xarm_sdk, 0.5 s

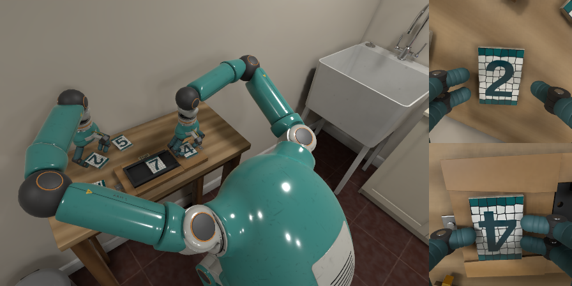R 390 15 23, 1 0 -100, 13 99 0, 42, tips 0 -33 131, 12 27 131, -12 27 131. L 570 278 27, 1 0 -100, -38 92 -1, 63, tips 0 41 139, 12 -39 140, -12 -39 140. Base. Camera -91 422 715, 46 -53 -71, -70 -71 8
right.set_servo_cartesian([390.3, 14.7, 22.7, 180.0, 0.4, 172.8])
right.set_gripper_position(286)
right.move_thumb(0.0, -32.5, 130.7)
right.move_index(11.5, 26.9, 130.8)
right.move_middle(-11.5, 26.9, 130.8)
left.set_servo_cartesian([570.5, 277.6, 27.0, -179.6, 0.4, -157.4])
left.set_gripper_position(423)
left.move_thumb(0.0, 40.6, 139.2)
left.move_index(11.5, -39.3, 140.2)
left.move_middle(-11.5, -39.2, 140.3)
base.move(0.0, 0.0, 0.0)

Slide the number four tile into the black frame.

right.set_servo_cartesian([396.9, 62.3, 22.7, 179.9, 0.4, 172.8])
right.set_gripper_position(187)
right.move_thumb(0.0, -23.5, 127.6)
right.move_index(11.5, 20.1, 128.6)
right.move_middle(-11.5, 20.0, 128.6)
left.set_servo_cartesian([570.2, 278.0, 27.1, -179.6, 0.4, -157.4])
left.set_gripper_position(420)
left.move_thumb(0.0, 40.4, 139.6)
left.move_index(11.5, -39.2, 140.2)
left.move_middle(-11.5, -39.1, 140.4)
